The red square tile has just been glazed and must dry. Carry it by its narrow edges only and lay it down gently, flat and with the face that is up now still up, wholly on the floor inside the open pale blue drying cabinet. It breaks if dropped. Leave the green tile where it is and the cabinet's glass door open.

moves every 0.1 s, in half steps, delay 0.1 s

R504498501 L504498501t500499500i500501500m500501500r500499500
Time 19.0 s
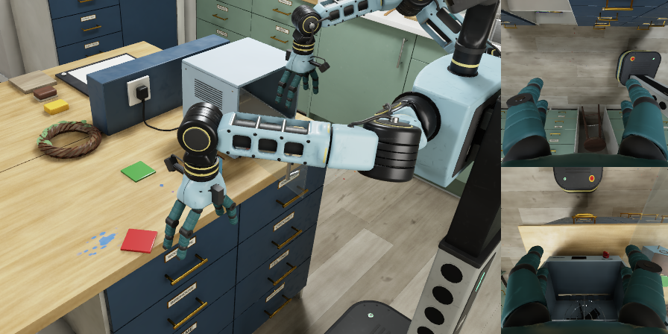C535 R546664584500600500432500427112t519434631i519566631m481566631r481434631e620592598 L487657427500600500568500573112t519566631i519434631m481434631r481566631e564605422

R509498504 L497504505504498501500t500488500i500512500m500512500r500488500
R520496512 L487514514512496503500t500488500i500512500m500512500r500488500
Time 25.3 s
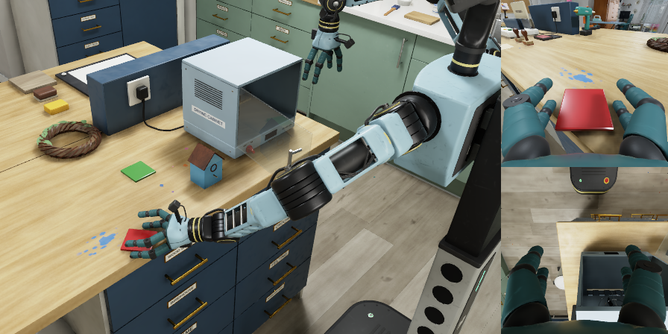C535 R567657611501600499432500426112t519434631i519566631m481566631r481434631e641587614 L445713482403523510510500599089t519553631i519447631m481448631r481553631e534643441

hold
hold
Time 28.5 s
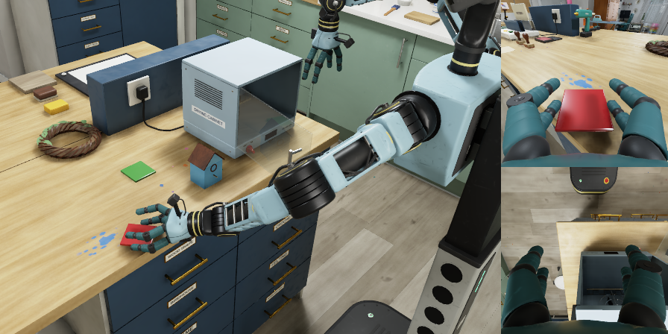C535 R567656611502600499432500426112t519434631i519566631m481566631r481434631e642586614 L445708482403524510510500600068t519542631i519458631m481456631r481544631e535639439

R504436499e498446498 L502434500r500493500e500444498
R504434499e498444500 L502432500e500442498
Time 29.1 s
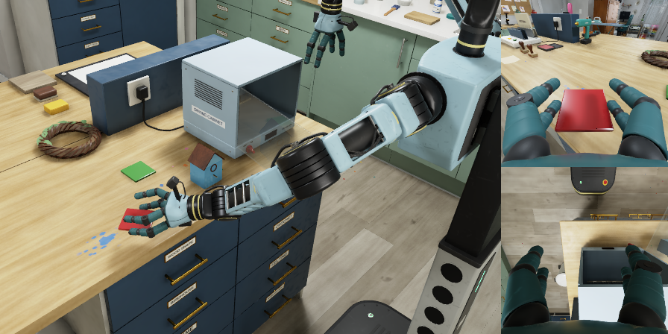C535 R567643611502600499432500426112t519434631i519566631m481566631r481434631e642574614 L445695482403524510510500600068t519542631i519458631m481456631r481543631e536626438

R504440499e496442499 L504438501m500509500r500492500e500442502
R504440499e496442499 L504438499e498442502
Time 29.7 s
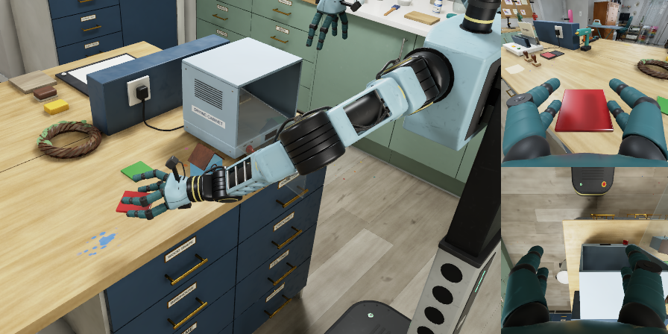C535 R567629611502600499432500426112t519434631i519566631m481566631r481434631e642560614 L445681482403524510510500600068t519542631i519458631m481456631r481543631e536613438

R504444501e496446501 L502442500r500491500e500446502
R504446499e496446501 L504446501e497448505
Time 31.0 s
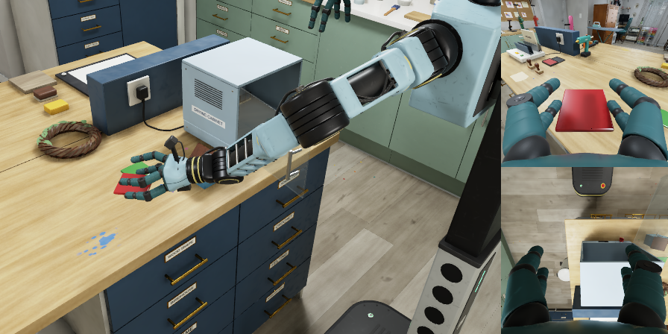C535 R567617611502600499432500426112t519434631i519566631m481566631r481434631e642547614 L445669482403524510510500600068t519542631i519458631m481457631r481543631e535600439

L520470529r500489499
L529458545500496502500r500488499
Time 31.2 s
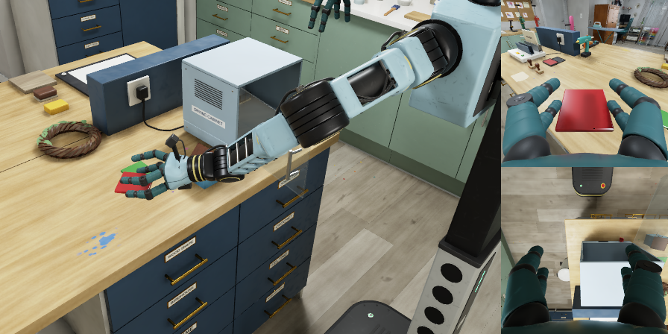C535 R567617611502600499432500426112t519434631i519566631m481566631r481434631e641547614 L445668483403524509509500600068t519542631i519458631m481457631r481543631e535600439

L541444566
L551430585
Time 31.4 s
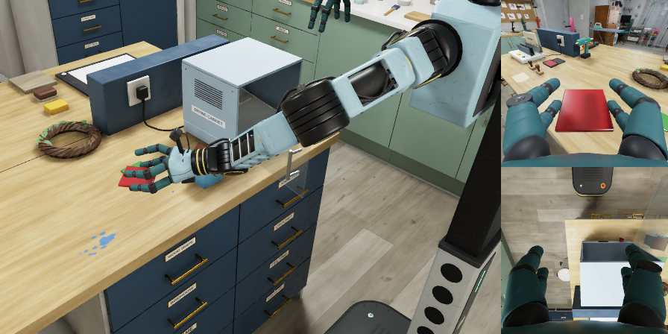C535 R567617611502600499432500426112t519434631i519566631m481566631r481434631e641547614 L448665486403524508508500600068t519542631i519458631m481457631r481543631e535599438

L559422597500500500500m500512500
L564416604500504500500
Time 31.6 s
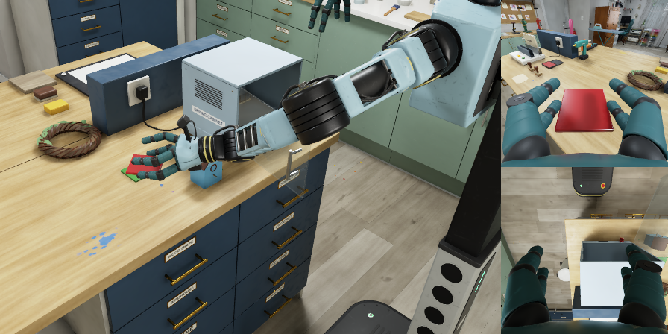C535 R567617611502600499432500426112t519434631i519566631m481566631r481434631e641547614 L451660493403524507507500600068t519542631i519458631m481456631r481543631e535598438

L567414608500506500500
L568412611502508500500m500513500
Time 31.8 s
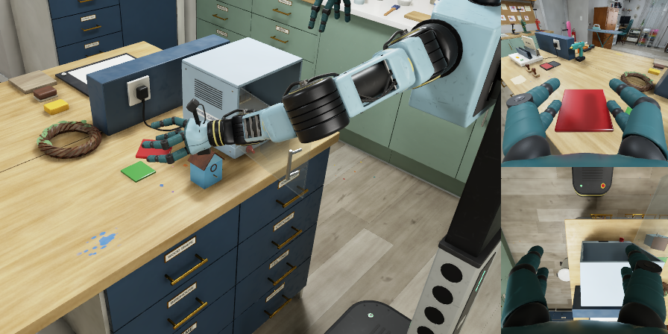C535 R567617611502600499432500426112t519434631i519566631m481566631r481434631e641547614 L456654501403524508508500600068t519542631i519458631m481456631r481543631e535598438

L570412611502508500500
L571414609500508500500
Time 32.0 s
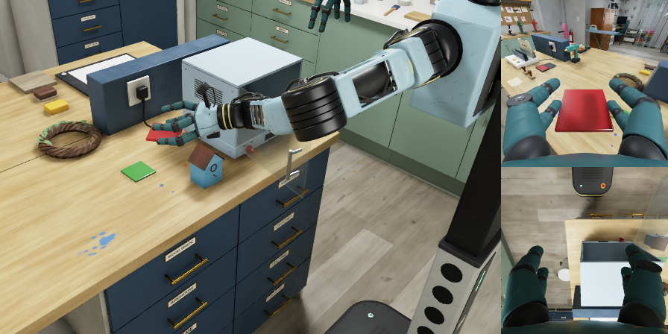C535 R567617611502600499432500426112t519434631i519566631m481566631r481434631e641547614 L461647509403524509510500600068t519542631i519458631m481457631r481543631e535598439

L571414609500510502500
L571414607500510502500r500488500
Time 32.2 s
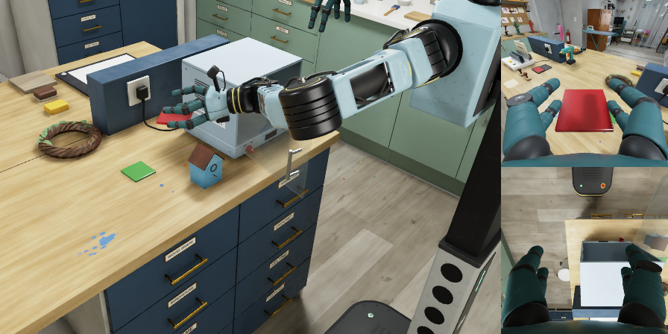C535 R567617611502600499432500426112t519434631i519566631m481566631r481434631e641547614 L466641518404524511512500599068t519542631i519458631m481457631r481543631e533598441

L573414608500510502500e465512556
L573414608500510500500m500513500r500487500e461502569
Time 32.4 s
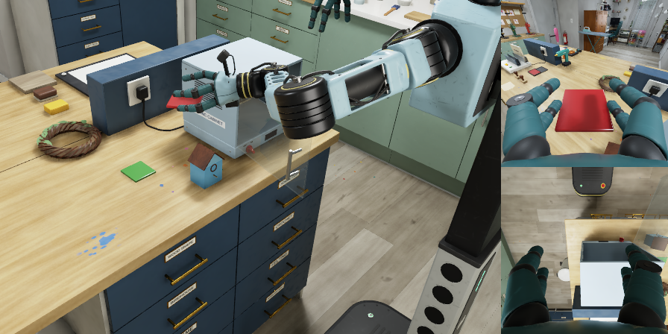C535 R567617611502600499432500426112t519434631i519566631m481566631r481434631e641547614 L472634526404524514514500599068t519542631i519458631m481457631r481543631e531600444

L575414606500510500500e456484582
L577416607500510502500m500513499r500487499e453468592
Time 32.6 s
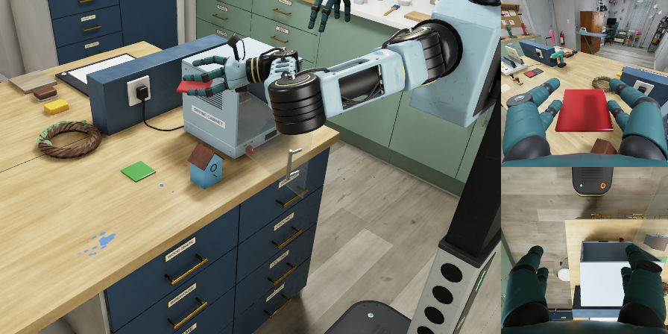C535 R567617611502600499432500426112t519434631i519566631m481566631r481434631e641547614 L477628534404524516517500599068t519542631i519458631m481457631r481543631e529600449

L584422604500510502500m500514499e457464603
L590428603500508502500r500487499e461462612
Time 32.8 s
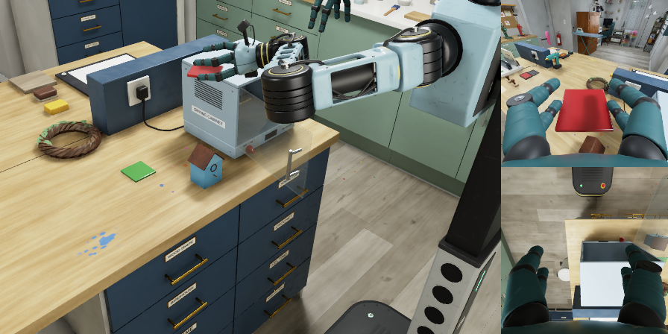C535 R567617611502600499432500426112t519434631i519566631m481566631r481434631e641547614 L483622542405524519519500598068t519542631i519458631m481457631r481543631e525599455

L601448600500508500500r500486499e471464627
L610470595e477458636
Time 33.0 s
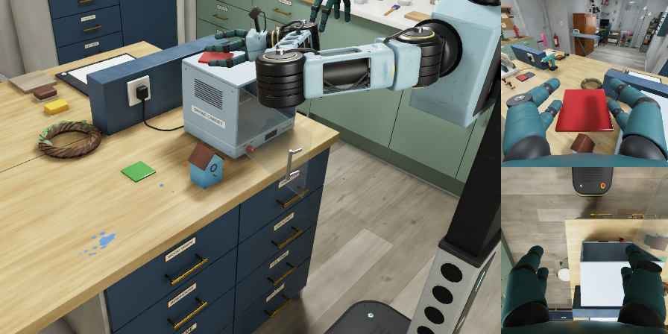C535 R567617611502600499432500426112t519434631i519566631m481566631r481434631e641547614 L489617550405524521521500598068t519542631i519458631m481457631r481543631e522596464

Re500504502 L618502587500506500500e488456641
L621530575500506502500e501456646
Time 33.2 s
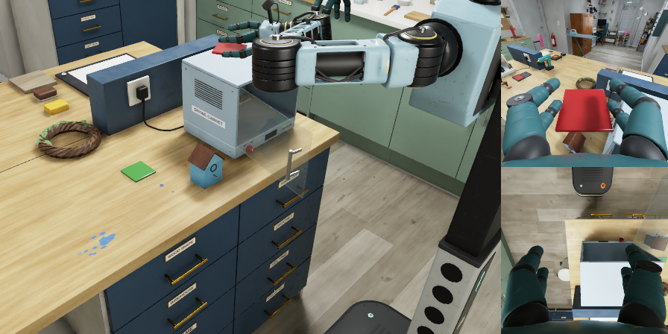C535 R567617611502600499432500426112t519434631i519566631m481566631r481434631e641547614 L498615558406525522523500597068t519542631i519458631m481457631r481543631e520593473

L619556565500506502500e512464642
L613576555e526474645
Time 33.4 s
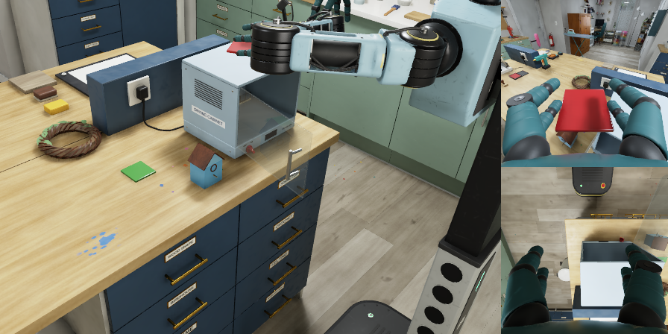C535 R567617611502600499432500426112t519434631i519566631m481566631r481434631e641547614 L507617564406524524525500597068t519542631i519458631m481457631r481543631e519590485

L606590549500506500500r500485499e539480643
L601598546e551480644
